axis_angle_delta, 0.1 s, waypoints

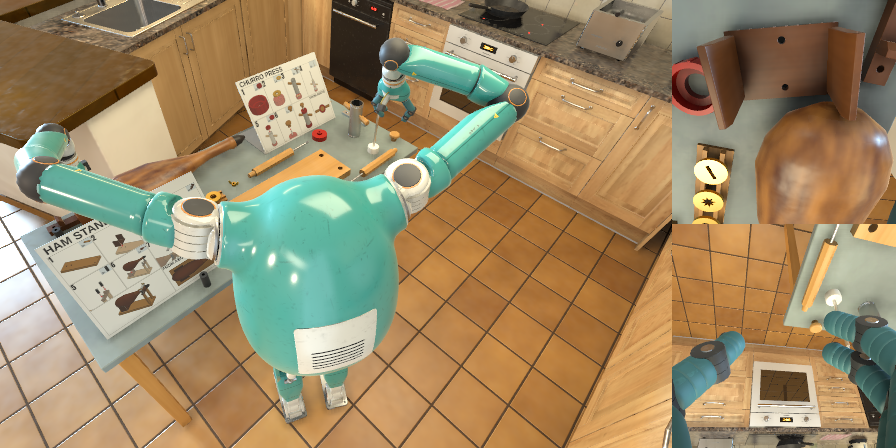R 354 -342 1178, 30 -28 -91, 72 70 2, 52, tips 0 -35 145, 12 34 146, -12 34 146. L 469 584 932, 0 1 -100, 83 56 1, 126, tips 0 87 138, 12 -86 139, -12 -86 139. Base. Camera -529 136 1788, 62 -23 -75, -29 -96 5

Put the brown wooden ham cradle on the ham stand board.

right position: 0.0 0.0 0.0; rotation: -0.78 0.44 0.45 0.6; gripper: 5.1; thumb: 0.0 0.0 0.0; index: 0.0 0.0 0.0; middle: 0.0 0.0 0.0
left position: -0.2 0.1 0.0; rotation: -0.11 0.01 0.99 6.7; thumb: 0.0 0.0 0.0; index: 0.0 0.0 0.0; middle: 0.0 0.0 0.1
base: 0.0 0.0 0.0
